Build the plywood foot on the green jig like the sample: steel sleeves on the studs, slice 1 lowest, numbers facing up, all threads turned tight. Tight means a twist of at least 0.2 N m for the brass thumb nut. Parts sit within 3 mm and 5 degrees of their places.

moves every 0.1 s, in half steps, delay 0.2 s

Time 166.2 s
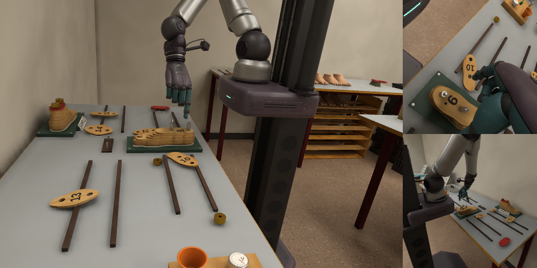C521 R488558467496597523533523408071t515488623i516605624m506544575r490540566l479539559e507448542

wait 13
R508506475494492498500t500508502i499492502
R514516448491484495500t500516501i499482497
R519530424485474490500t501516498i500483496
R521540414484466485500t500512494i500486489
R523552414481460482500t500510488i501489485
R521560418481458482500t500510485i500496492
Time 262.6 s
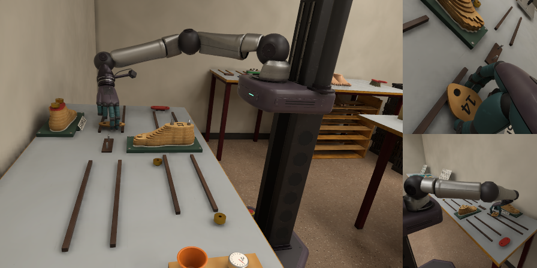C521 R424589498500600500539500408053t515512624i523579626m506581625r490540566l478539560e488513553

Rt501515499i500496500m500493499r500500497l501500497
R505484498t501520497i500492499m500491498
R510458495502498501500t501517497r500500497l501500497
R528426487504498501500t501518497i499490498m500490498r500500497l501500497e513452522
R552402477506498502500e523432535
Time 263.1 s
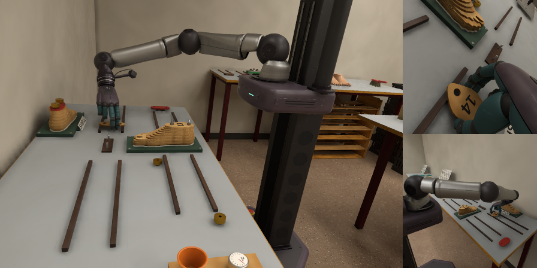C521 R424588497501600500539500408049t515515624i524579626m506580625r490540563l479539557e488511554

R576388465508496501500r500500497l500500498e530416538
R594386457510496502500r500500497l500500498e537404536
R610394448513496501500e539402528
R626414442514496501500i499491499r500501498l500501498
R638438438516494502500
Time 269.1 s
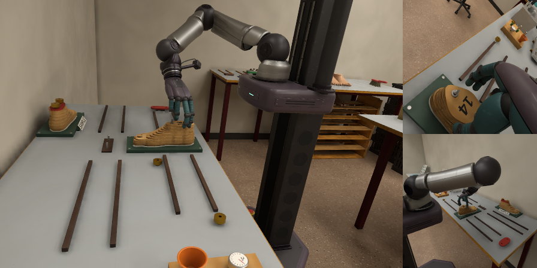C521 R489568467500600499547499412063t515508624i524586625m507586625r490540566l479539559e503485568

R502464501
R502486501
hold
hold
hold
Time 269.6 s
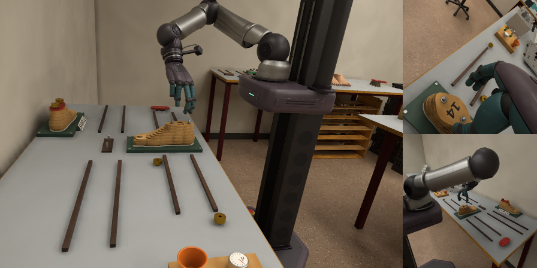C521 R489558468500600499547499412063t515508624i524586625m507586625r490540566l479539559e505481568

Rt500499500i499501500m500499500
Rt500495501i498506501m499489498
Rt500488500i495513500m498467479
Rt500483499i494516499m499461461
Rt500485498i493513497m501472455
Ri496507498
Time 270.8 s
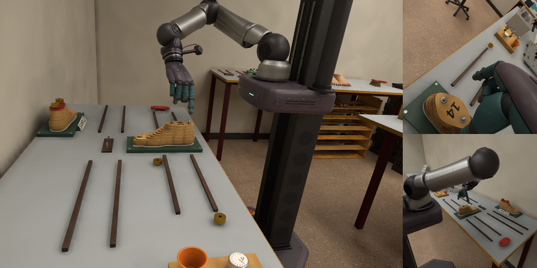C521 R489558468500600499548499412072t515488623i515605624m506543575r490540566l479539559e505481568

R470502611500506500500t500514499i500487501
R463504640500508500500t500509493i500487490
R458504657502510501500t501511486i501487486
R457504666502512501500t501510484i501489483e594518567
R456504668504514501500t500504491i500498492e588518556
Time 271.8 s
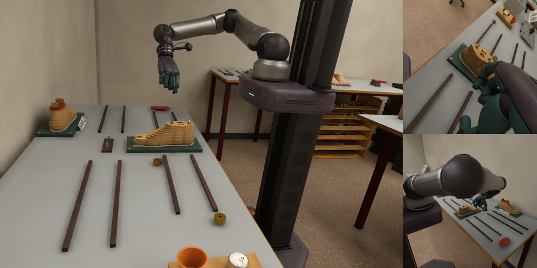C521 R473560521499600500535501406029t516517607i516577608m506543574r490540566l479539559e534488590

R456528663504512500500
R459550656504512500500r500500501
R463576640504512501500
R467594622504510501500
R476596596502508501500e480564503
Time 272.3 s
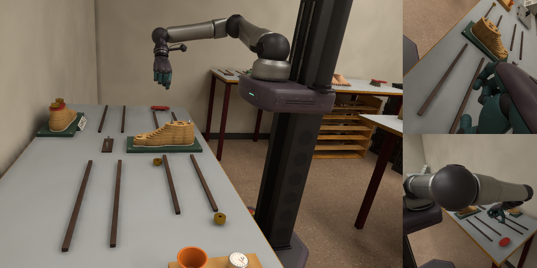C521 R464567554500600502526502403027t516518606i516576607m506543574r490540566l479539559e538494593

R481584570e478560500
R490556541
hold
R500510506
hold
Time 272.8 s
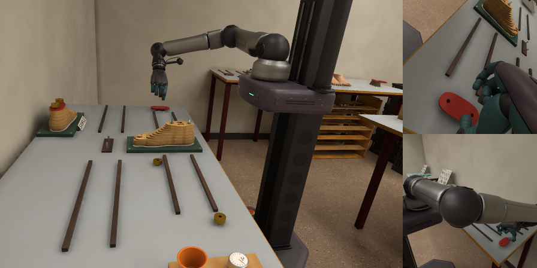C521 R460581568500600502523502403027t516518606i516576607m506543574r490540566l479539559e535504593

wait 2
Rt500499501i500501502m500500501
Rt501495509i500507511m500501512
Rt502486515i503519516m499511532
Rt499477516i506525514m499539547
Rt498477509i505522506m501559538
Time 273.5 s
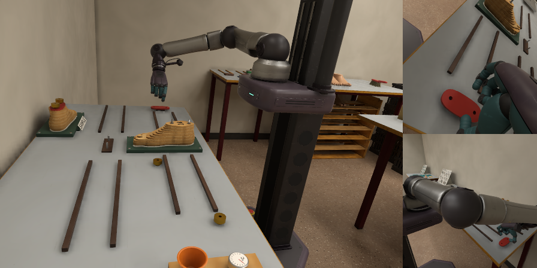C521 R460582568499600502523502403032t517515612i516581615m506543581r490540566l479539559e535505593

Rt499485502i505509501m502552519
Rt499494499i503502500m501525503
Rt500497499i502500500m500510499
hold
R495492496t500511501i500489501m500490500
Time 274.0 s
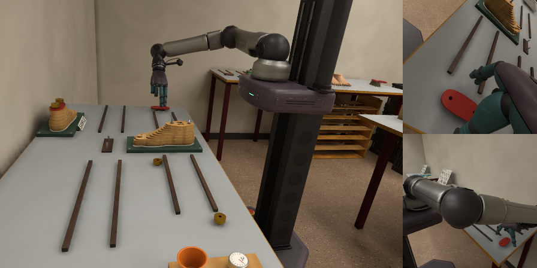C521 R460582568499600502523502403096t516490624i523605625m506603626r490540566l479539559e535505593

R482480491496500499500t499515501i500488501m500488500
R478476489t499514501i500489500m500489500
R483480489t500511500i500492499m500489500
R493490495t500510500i500491500m500488500
Rt500505500i500496500m500490500
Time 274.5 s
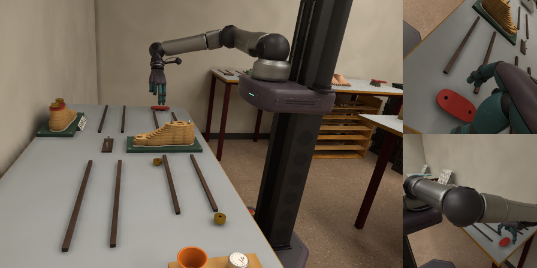C521 R458579567500600501523501403074t515503625i523591626m506593625r490540566l479539559e532504592

Rt500504500i500495500
Rt500502500i500496500
Rt500504500i500499500m500498500r500500499
R503500499t500499500i501500500m500499500
R503512499499500502500t500506499i500497499m500496499
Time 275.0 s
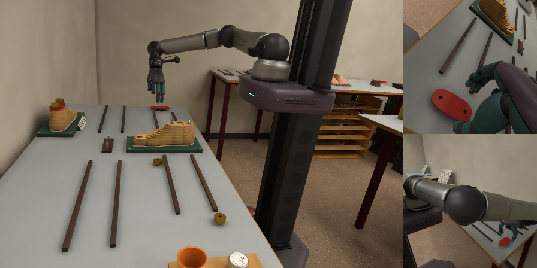C521 R457579567500600501523501403056t515511625i523582626m506582626r490540566l479539559e532504592

R503526499t500499500i500498500m500501500
R503540499i500499500m500501500
R501546498t500504500i500495500m500495500
R501542496t500505500i500495500m500495500
R501534496i500495500m500495500
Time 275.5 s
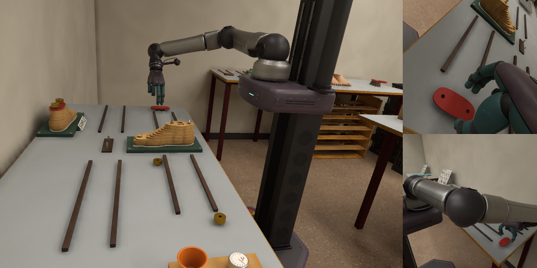C521 R457583567500600500523500403053t515513625i524581625m506581625r490540566l479539559e531507592

R503520499t500504500i500495500m500495500
Rt500504500i500495500m500495500
Rt500504500i500495500m500495500
R503500499t500501500i500495500m500495500
Rt500504499i500499499m500498499
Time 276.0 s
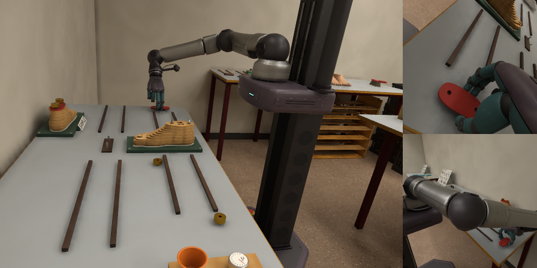C521 R457589567500600500523500403038t515519625i524573625m506572625r490540566l479539559e530509591

Rt501511498i500497499m500496498r500500498l500500498
Rt501518496i499494498m500494497r500500497l501500497
Rt501518496i499493499m500493498
R502482494i499491499m500492498r500500497l501501497
R505454487r500500497e509480504
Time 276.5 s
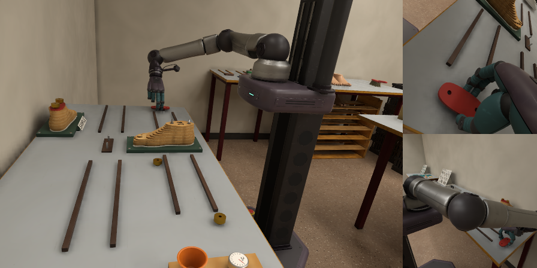C521 R457589567500600500523500403035t515521624i524572625m506571625r490540563l479539557e530509591

R510420468l500500498e521460506
R519394441r500500497l500500498
R527382414
R534382391r500501497l500501498
R539398373e521432495
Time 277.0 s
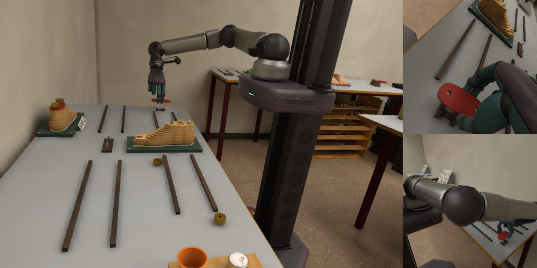C521 R459574559499600501523501403035t515521624i524571626m506571625r490540559l479540553e534501592

R545420357e512442492
R549448345499498497500r500501499l500501499e498456489
R550472337e486466486
R550488333e472474483
R552496334t502516497r499501499l500501499e463476479
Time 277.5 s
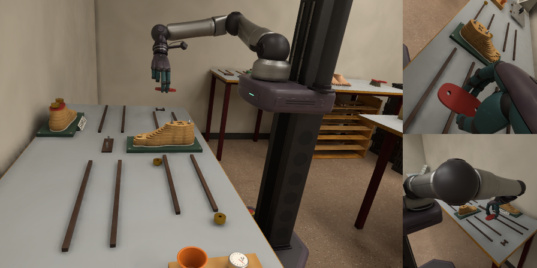C521 R467559531500600501523501403035t515521624i524571626m506571625r490541557l478541552e536489591

R553498332e451476472
R553498332e439474463
R551498331
R551498331
R549500335
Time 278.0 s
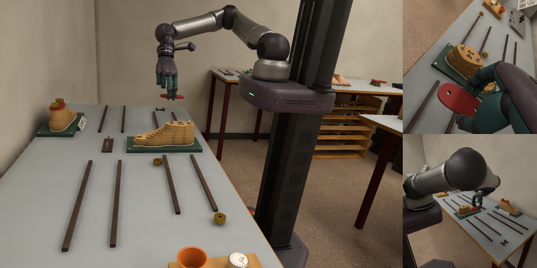C521 R477559498500600501524501403035t515521624i524571626m506571625r490542556l478542551e525483584

R550502339
R544510358e414478417
R535524387e426490426
R525528424
R514520458
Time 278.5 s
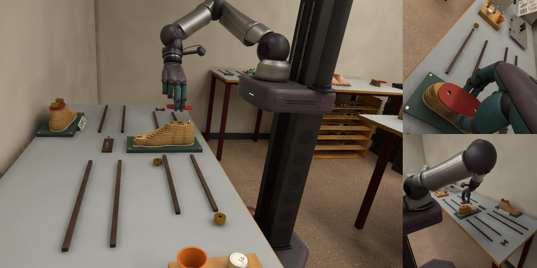C521 R486560468501600501524501403035t515521624i524571626m506571625r490542556l478542551e508476569

hold
hold
hold
R502500501
R501502503
R498510516501498496500
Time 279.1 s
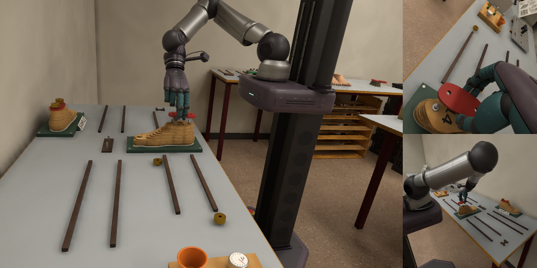C521 R488563462500600500524500403035t515521624i524571626m506571625r490542556l478542551e504476565

R493518529502498494500
R493520529502498494500
R496518520
R499514508
R501510503501500498500
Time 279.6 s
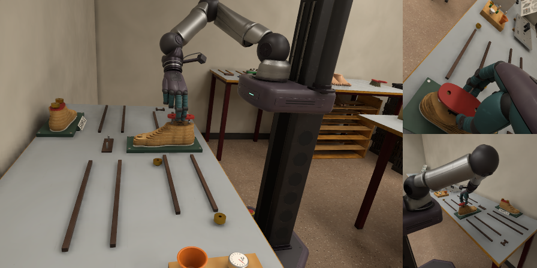C521 R487566466503600501525500403035t515521624i524571626m506571625r490542556l478542551e505480567

R500508500
R502508501
R503510499
R503512499
hold
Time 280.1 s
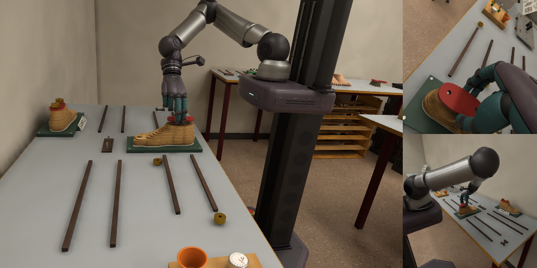C521 R486568467504600502525500403035t516521624i524571626m506571625r490542556l478542551e504481567

hold
hold
R502500501
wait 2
Rt500509499i500496499m500496499
Rt500501500i500499500m500499500
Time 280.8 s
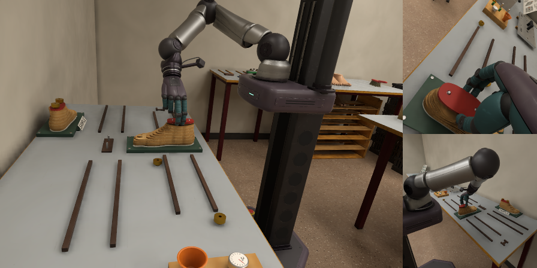C521 R486569466504600502525500403035t516521624i524571626m506571625r490542556l478542551e503481566

R502500501t500498500i500502500m500502500
Rt500496500i500505500m500505500
Rt500494500i500508500m500508500r500499502l500499501
Ri500506500m500508500r501497503l501498505
Rt500498500i500503500m500506500r500499506l500499503
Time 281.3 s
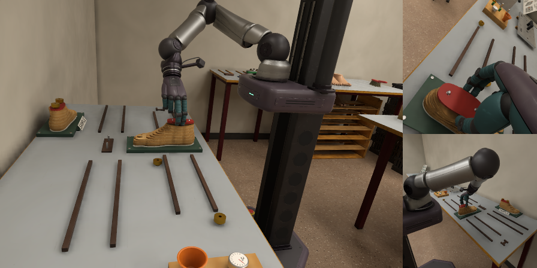C521 R486569467504600501525500403044t515517625i524576626m506575625r490542556l478542551e504481566

Rm500501500l501498505
Rr500500504l500500503
Rr500500502
Rr500500502l500500502
Rr500500502
